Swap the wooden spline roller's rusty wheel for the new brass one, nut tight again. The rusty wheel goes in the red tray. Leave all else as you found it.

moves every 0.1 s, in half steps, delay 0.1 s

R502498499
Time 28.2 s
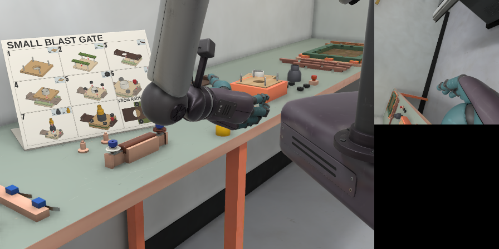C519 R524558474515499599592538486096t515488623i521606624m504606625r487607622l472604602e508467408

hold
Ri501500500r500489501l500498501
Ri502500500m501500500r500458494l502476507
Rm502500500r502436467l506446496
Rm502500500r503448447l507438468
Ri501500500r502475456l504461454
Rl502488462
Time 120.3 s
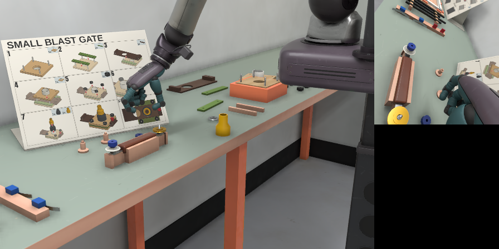C519 R468592544500600501416500446029t516516607i516577607m506544574r490540566l479539560e514483500

R485498517498464499500
hold
hold
hold
hold
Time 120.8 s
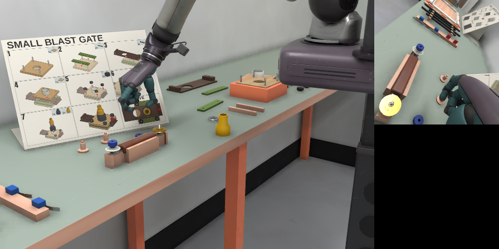C519 R466592546500600500426500433029t516516607i516577607m506544574r490540566l479539560e511486504

hold
Rt500499502i500502504m500500502
Rt501493510i501510513m499503518
Rt502483516i503520517m498520540
Rt497476513i507524511m499544546
Rt500479506i505513505m501554533
Rt498488501i505504501m502542513
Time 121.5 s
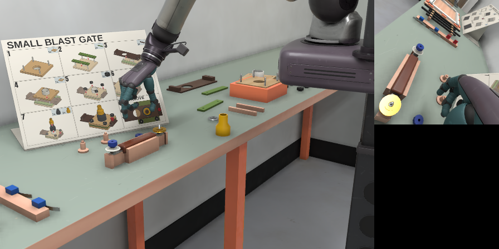C519 R466592546500600500426500433076t516496624i520602624m505572620r490540566l479539560e511486504

Rt500495499i502502500m501524501
hold
R504500501t499504501i501498500m500499499
R502510501t499516501i500488500m500489499
R502524501t500517502i500487501
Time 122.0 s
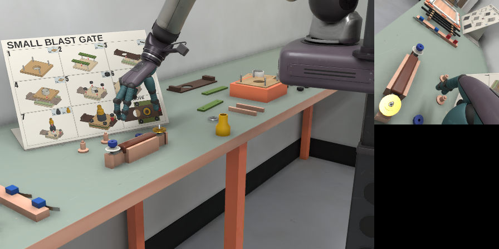C519 R466592546500600500426500433096t515490624i524602625m506603625r490540566l479539560e511486504

R499542502t500513500i500489500m500488500
R501556502t500510500i500488500m500487501
R501562502t500511500i500489500m500488501
R502564501t500512500i500489500m500488500e481550507
R502554501t500510500i500488500m500488500
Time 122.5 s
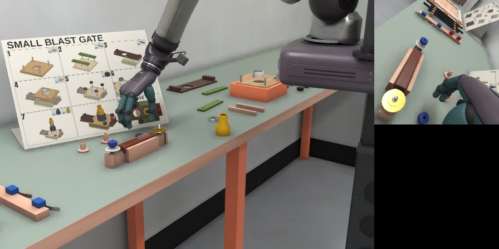C519 R466600546500600500426500433059t515510625i523583626m506584626r490540566l479539560e509491506

R502544499t500509500i500493500m500493500
R502530501t500502499i500498499m500497499l500500499
Ri500497500m500497500
Rt500502499m500497499
Rt501509499i500494500m500494499r500500498l500501498
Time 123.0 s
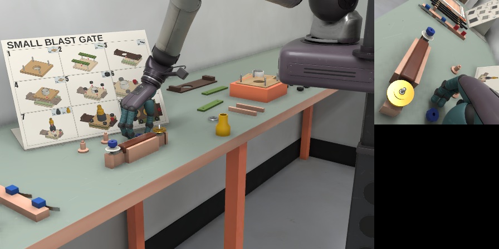C519 R466608546500600500426500433038t515520624i523573625m506573625r490540566l479539559e506498507

Rt500501501i500499500m500499500r499500500l500500501
Rt500502500i500498499m500498500r499500500l500500501
Rt499500501i500496500m500498501r500500501
R504500499t500504500m500496500
Rm500496500
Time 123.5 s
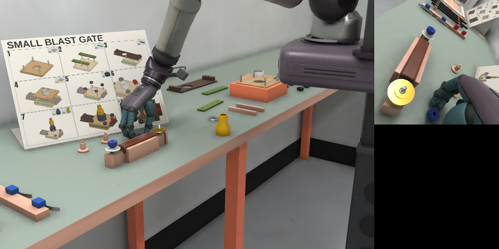C519 R466608546500600500426500433028t515525624i523567625m506569625r490540566l478539560e506498507

Rt500505500i500495500m500495500
R502500501t500504500i500495500m500495500
R502500501t500504500i500495500m500495500
Rt500504500i500495500m500495500
Rt500499500i500495500m501500500
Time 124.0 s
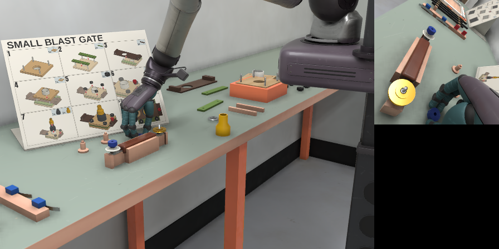C519 R466609546500600500426500433017t515530625i524561626m506562625r490540566l478539560e506498507

Rt500502500i500499500m500499500
R502490501t500507498i500499499m500498499r500500499l500500499
R502476501499498502500t501512497i499497498m500495498r500500497l501500497
R502454501499476502500t501509497m500496498
R504434501499446502500t501509498m500495498r500500497l501501497
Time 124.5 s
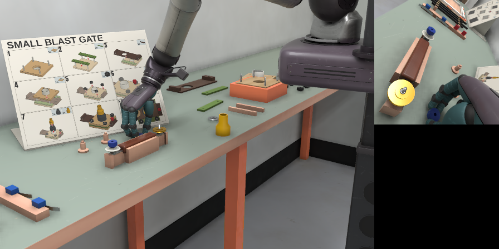C519 R466608546500600500426500433015t515531624i524560625m506562626r490540565l478539559e507497507

R504424501502410501500i499496499r500500497l501501497e497492518
R504422499502384501500i499495499
R511434497502368499500t501510497m499494498r500500497l500500498
R517448492501360498500t501512496i499494498r500500497l500500498
R524466488501358498500l500500498
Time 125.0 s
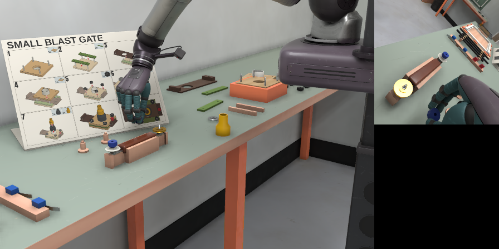C519 R466594545499600501480500402014t515531624i523559626m506561625r490540560l479540554e506495510

R530480483499356498500m500494497r500501498l500501498
R533490480501356498500t501511497r500501498e502540463
R535496479501356498500e510542443
R534498476501356498500
R534498476501356498500m500494498r499501499l500501499
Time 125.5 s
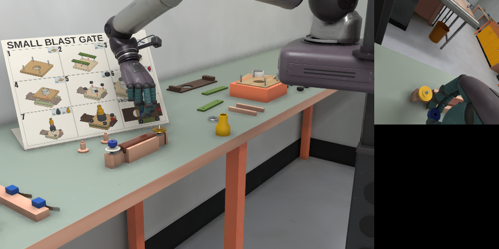C519 R471591542499600501568501426014t515531624i523559625m506561625r490541557l479541552e507501503

R534498474501356498500
R534498476501356498500
R534500476501356498500r500502499
R534500476501360498500
R528504481502382499500
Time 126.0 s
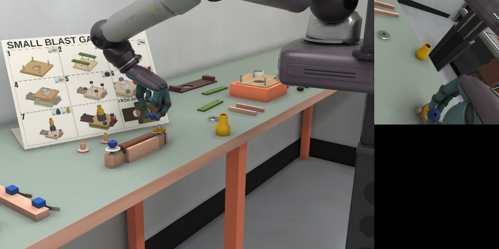C519 R477591537499600500599501511014t515531624i523559625m506561625r490543556l478542551e517502483

R523510486502412499500
R515512492502446501500
hold
hold
R504502501500496500500
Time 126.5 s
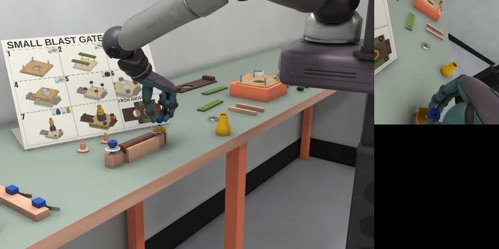C519 R481593535500600500583500556014t515531624i523559625m506561625r490543556l478542551e525502474

R504500501
hold
hold
R501500502
R501502504
R500506506
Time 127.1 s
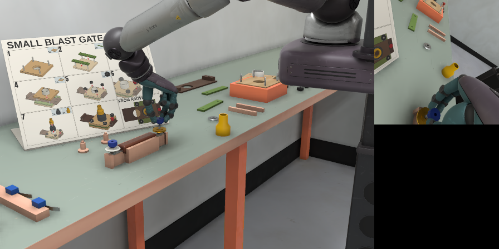C519 R481593535500600500582500557014t515531624i523559625m506561625r490543556l478542551e525502473

R501508504
R501510502
R502512501
R502512501
R502510501
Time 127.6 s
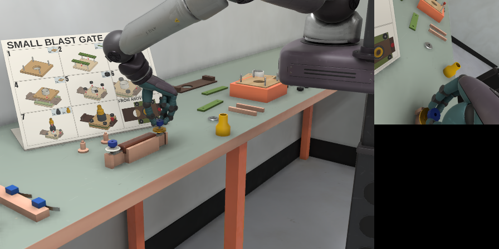C519 R480595536500600500582500557014t515531624i523559625m506561625r490543556l478542551e525503474

R502508501
hold
hold
R502498501
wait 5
R504500501500512500500
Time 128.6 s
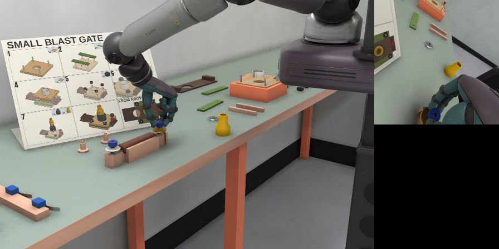C519 R480596536500600500582500557014t515531624i523559625m506561625r490543556l478542551e524504474

R504500501500526500500
R502500501500546500500
R502500501499562502500
R502500501499580502500
R502500501499598502500
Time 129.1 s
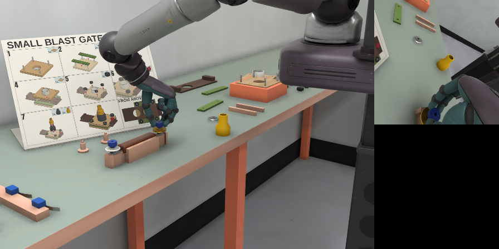C519 R480596536499600500595500532014t515531624i523559625m506561625r490543556l478542551e520504479

R502500501498616499500
R502500501498634499500
R502500501498644499500
R502500501498650501500
R500500500498652501500e476470562
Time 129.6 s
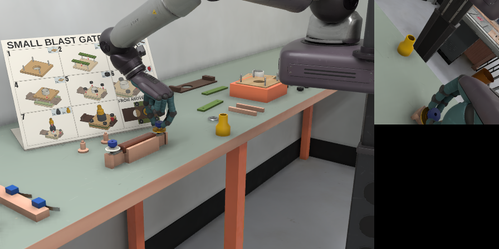C519 R481596536500600501591501459014t515532624i523559625m506561625r490543556l478542551e512503491

R500500500498652501500
R500500500498652501500
R499500502498652501500e502456521
R499500502498650501500
R499500502498646499500
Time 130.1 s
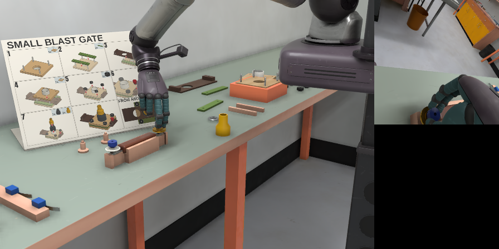C519 R481596535500600500516500401014t516531624i524559625m506561625r490543556l478542551e509496500

R501500502500640500500
R501500504500636500500e531450471
R501500504500630500500
R503500505499626502500t498512497
R503500505502620501500e548458447
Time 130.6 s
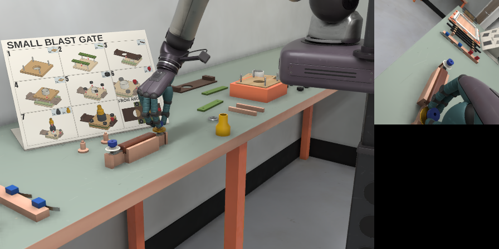C519 R480596535500600499427500431014t516531624i523559625m506560625r490543556l478542551e515484496

R503500503502618501500
R505500505502616501500e558468433
R505500505502616501500i500496499
R505500505500608500500
R507500506500596500500e554480447
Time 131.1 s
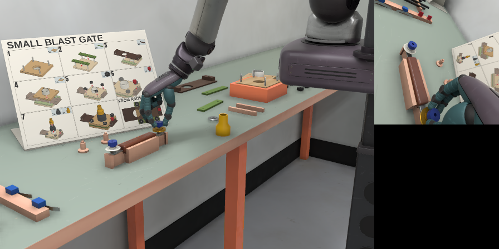C519 R480596535500600500400500499014t515531625i524558625m506560625r490543556l478542551e525477486

R507500504500568500500e540490461
Re525498472
R505500504502518501500
Rt501512496
hold
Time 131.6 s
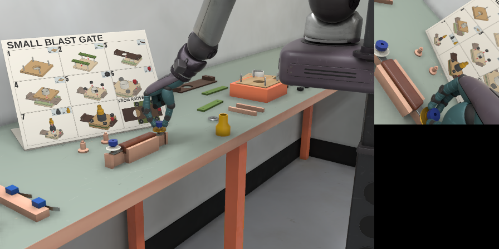C519 R480596535499600499404500529014t515531624i524558625m506561625r490543556l478542551e530476481

R503500503
Rt501509498i499497499m500495498
R503500503500498500500t500503500i500499500m500498500
R503500503500492500500t500499500i500501500m500501500
R503500503500470500500t500497500i500503500m500503500
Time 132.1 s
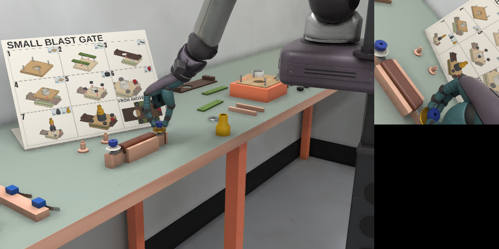C519 R480596535499600500404499529015t515530625i525559626m507562626r490543556l478542551e530476481

R503500503502446501500t500495500i500505500m500505500
R502502501502418501500t499493500i500510500m500507500r500498504l500498504
R501504496500398500500t500495500i499508500l500499503e444532551
R502504494500386500500t500499500i499505500m500503500r500498507l501498506
R505502497498380499500r500500504e440542560
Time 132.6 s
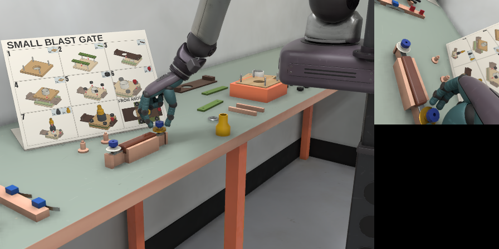C519 R480597535499600501402500479031t515523625i524569625m507569626r490541560l478540554e523480488

R504500499498376499500i500499500r500500504l500500503
R506500502498372499500r500500502l500500502
R506498502500366500500r500500502l500500502e454552547
R506498502500360500500
R506498502501354498500r500499501
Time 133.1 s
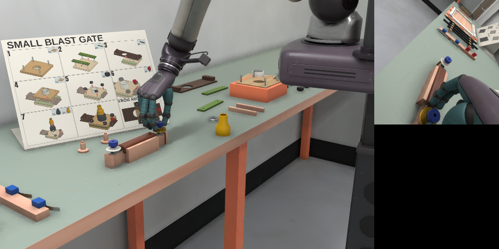C519 R480597535499600501443500418029t515525625i524568625m507569626r490541564l478539559e514486497

R506498502501350498500r500499501
R505498504501346498500e479562507
R503498503501342498500r500500501
R503498503501340498500
R502498501501340498500
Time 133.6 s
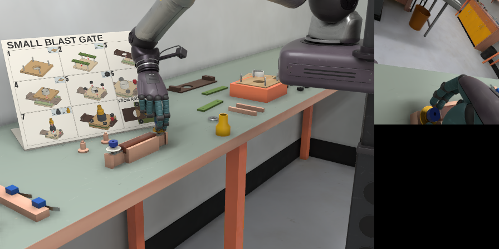C519 R480597535499600501548501412029t515525625i524568625m507569626r490540566l478539559e509499498

R502498501501338498500
R502498501501338498500e531540426
R502498501501338498500
R502498501501342498500
R502498501501360498500
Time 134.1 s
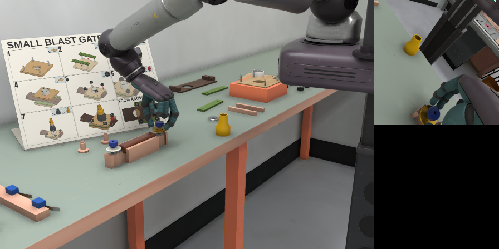C519 R480597535499600500600501499029t515525625i524568625m507569626r490540566l478539559e515505485

R502498501502386499500
R502498501502424501500
hold
hold
hold
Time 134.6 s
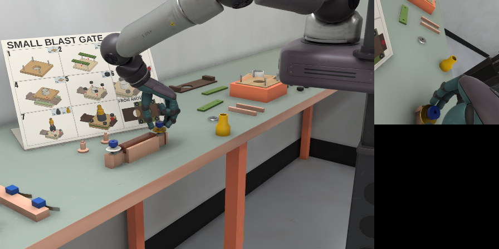C519 R480597535500600500588500548029t515525625i524568625m507569626r490540566l478539559e523505475

hold
R502498501500500500500
Rt500506500i500495500m500494500
R503498503
R503498503500502500500i500495500m500494500
R505498504500504500500t500505500i500494500m500494500
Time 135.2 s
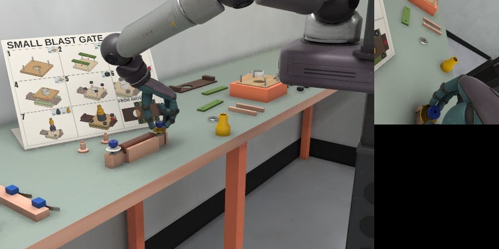C519 R480597535500600500587500549020t515530625i524564626m507564626r490540566l478539559e523505475

R503498503500510500500t500505500m500494500
R503498503500530500500t500500499m500499500
R502500501500556500500t500507498i499497499m499497498r500500499
R502500501499592502500t501513496i499495498m499494497r500500497l501500498
R502500501498622501500t502518494i499494497m499491495
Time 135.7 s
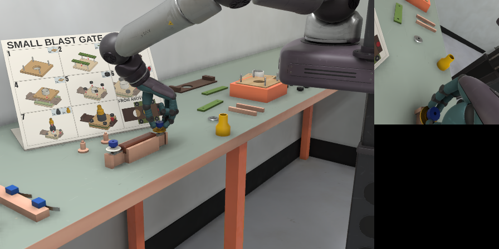C519 R481597535500600501594500533016t514530624i524560626m506561626r490540566l478539559e519505480

R502498501498642501500t503515496m500493497r500500497l501501497
R504498501498652499500t503515495m500492496r500500497e450486588
R504498501498656499500i498493498r500500497l500500498
R504498501498658499500r500500497l500500498
R502498501498658501500m500493497r500500497l500500498
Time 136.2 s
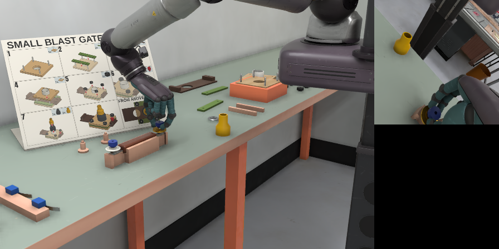C519 R481597535499600501583501445013t514532624i524560625m506560625r490540561l479540555e510502495

R502498501498658501500e494456538
R502498501498656501500r500501497l500501498
R502498501498654501500
R502496501498648501500e518448495
R503496503498644501500r499501499l500501498
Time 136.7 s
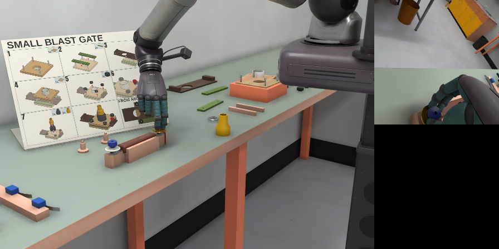C519 R480597535499600501496501400014t515532624i524560625m507561625r490541557l478541552e511493500

R504498501498638499500
R504498501498632499500e537450463
R504498501500626500500t503516495r500502499
R504496501499622502500e549460443
R504498501499620502500
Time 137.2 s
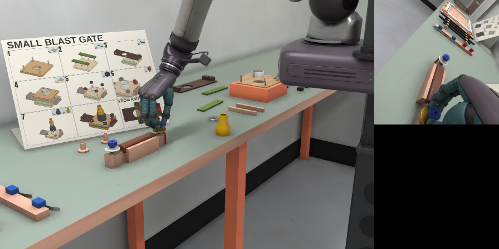C519 R480597535500600500420500440014t515532624i524560625m507560625r490543556l478542551e517483493

R504498501499616502500e558468435
R504498501500608500500
R504498501500594500500
R504496501502566501500
R504498501502538501500
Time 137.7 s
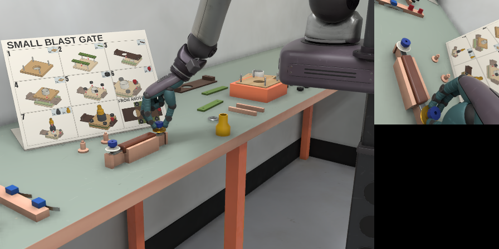C519 R480597535500600499400500502014t515532624i524560625m507560625r490543556l478542551e525478485

hold
hold
hold
hold
R502498501500498500500t502512497i499495498m499495498
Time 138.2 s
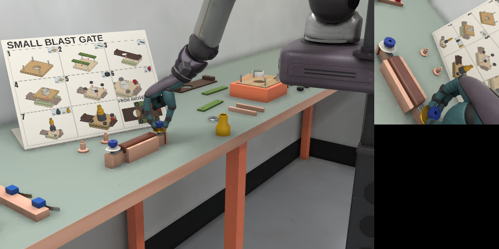C519 R481597536500600500402500519014t515532624i524560625m507561625r490543556l478542550e528477482

R502498501500492500500t501504499i500498499m500498499
R502498501500472500500t500499500i500501500m500501500e487510511
R500498500500446500500t500497500i500503500m501503500
R502498501500420500500t500495500i500505500m500505500e456526538
R502498501500400500500t500494500i500507500m500507500r500498503l500498504
R504500501500390500500t500494500r500496505l500499503e443536557
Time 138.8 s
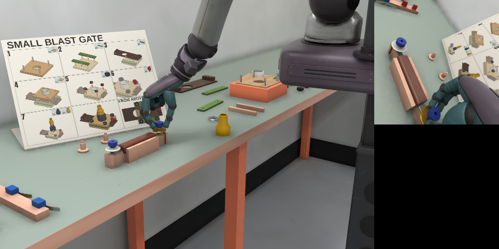C519 R480597535500600501400500498021t515528624i524563625m507564625r490543556l478542550e525479485

R504498501498384499500t500498500i500503500m500503500r500499505l501498506
R506500502498380499500r500499503l501499502e447548556
R506498502498374499500r500500502l501498503
R508500502500368500500t500501500r500500502l501499503
R506498502500364500500r500500502e466552534
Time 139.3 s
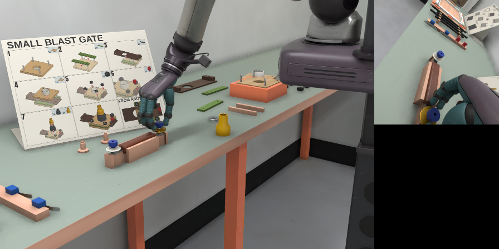C519 R480597535499600501435500424030t515524624i524569625m507569625r490540562l479539556e514488497

R505498504501360498500r500500502
R505498504501354498500r500500502l500500501
R505498504501350498500r500500502l500500501e483558501
R503498503501348498500r500500502
R504498501501346498500
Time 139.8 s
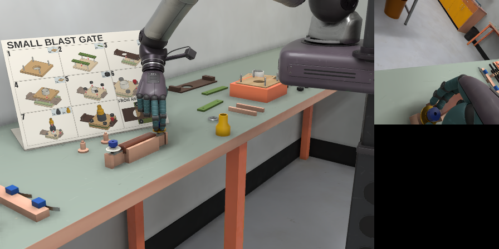C519 R480597535499600501524501403029t515525624i524569625m507569625r490541565l479539559e509498499

R502498501501346498500
R502498501501344498500e521546439
R502498501501344498500
R502498501501344498500
R502498501501348498500
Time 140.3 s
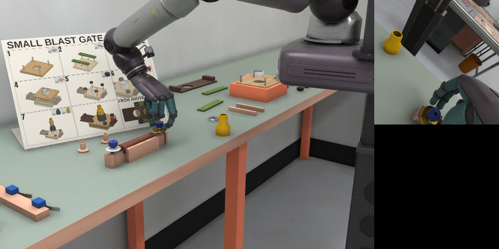C519 R481597535499600500595501469029t515525624i524569625m507569625r490540566l479539559e514505488

R502498501501366498500
R502498501501388498500
R502498501502426501500
R502498501502458501500
hold
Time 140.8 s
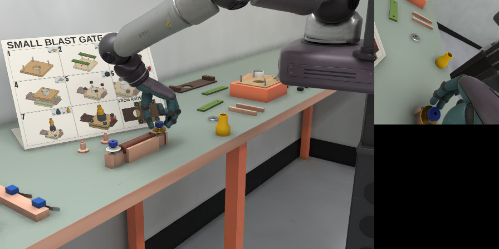C519 R481597535500600500590500544029t515525624i524569625m507569625r490540566l479539559e523506476

hold
hold
hold
Rt500505500i500496500m500495500
R502498501500502500500
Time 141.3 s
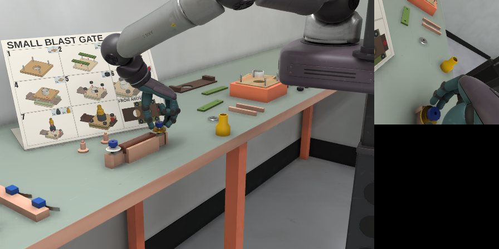C519 R480597535500600500587500548029t515525624i524569625m507569625r490540566l479539559e523506475

R502498501500504500500i500496500m500495500
R502498501500510500500t500504500i500495500m500495500
R502498501500532500500t500504500m500495500
R504498501499558502500i500495500m500495500
R501500502498592501500t500501500i500499500m500499500
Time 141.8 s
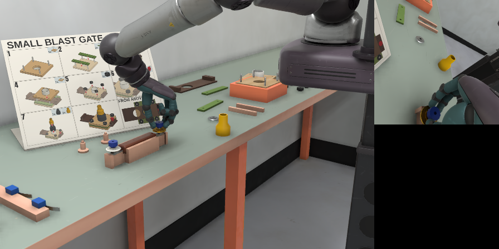C519 R480597535500600501593500537016t515531625i524562626m507561626r490540566l479539559e521506477

R503500503498622501500t501506498i499497499m499497498r500500499
R501500502498642499500t502513496i499495498m499495497r500500497l500500498e441496592
R502498501498652499500t502517495i498493498m499493497l501500497
R502498501498656499500t502515495r500500497
R504498501498656499500t502515495i499493498m500493497r500500497l501501497
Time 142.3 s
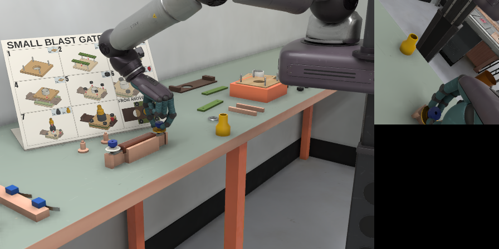C519 R480597535499600501588501453013t515533624i524561625m506561625r490540563l479539557e511504492

R502498501498656501500m500492497r500500497
R502498501498656501500i499492497r500500497l500500498e495454534
R502498501498656501500r500500497l500500498
R502498501498654501500
R502498501498648501500m500493497r500501497l500501498e518448495
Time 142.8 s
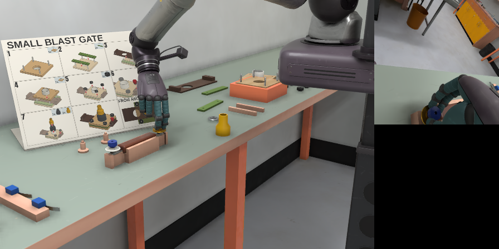C519 R480597535500600501505501400013t515532624i524560625m506560625r490540559l479539553e510495500

R504498501498642501500
R504498501498636499500e531452469
R504498501498632499500r499501499l500501499
R504498501500626500500
R504496501499622502500e549458445
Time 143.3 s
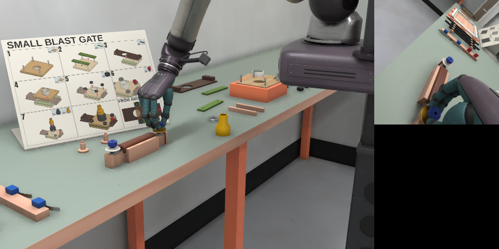C519 R480597535500600500430500428013t515532624i524560625m506559625r490542557l478541552e514488496

R504498501500618500500r500501499l500501499
R502498501500616500500
R502498501500608500500e561468438
R504498501502596501500
R504498499502566501500
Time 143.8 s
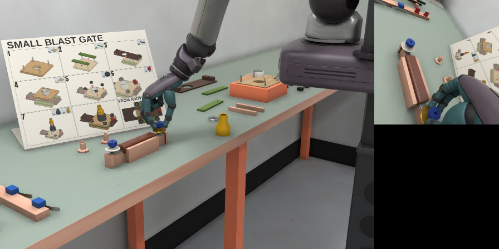C519 R480597535500600499400500502013t515532624i524560625m506560625r490542556l478542551e526479485

R504498499502538501500
hold
hold
hold
hold
